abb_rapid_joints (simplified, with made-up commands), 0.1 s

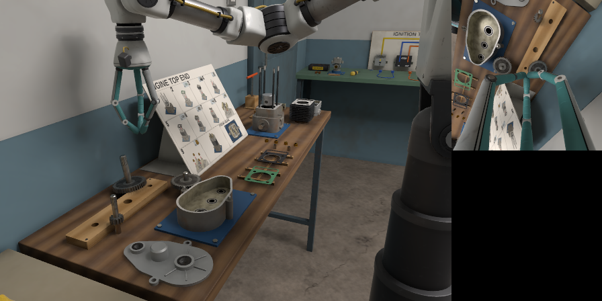R joints 60 21 -61 89 60 -105 64, 622 -72 191, 1 0 -100, 99 -13 1, 2, tips 0 -7 200, 6 4 200, -6 3 200. Torso joints 469. Base. Camera 151 615 451, 32 -87 -37, -94 -34 -1
MoveAbsJ [59.9,20.6,-60.7,89.3,60.0,-104.8,64.4], v10, fine, tool0;
g_MoveTo 1.6;
Set_thumb [0.0,-7.5,200.0];
Set_index [6.2,3.5,199.8];
Set_middle [-6.0,3.5,200.0];
Set_torso [469.2];
Set_base [0.0,0.0,0.0];

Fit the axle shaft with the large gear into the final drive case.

MoveAbsJ [63.2,20.9,-62.8,86.9,62.7,-103.4,63.7], v150, fine, tool0;
g_MoveTo 29.1;
Set_thumb [0.0,-22.5,200.0];
Set_index [20.2,11.5,199.8];
Set_middle [-20.0,11.5,200.0];
Set_base [0.2,-0.1,0.0];
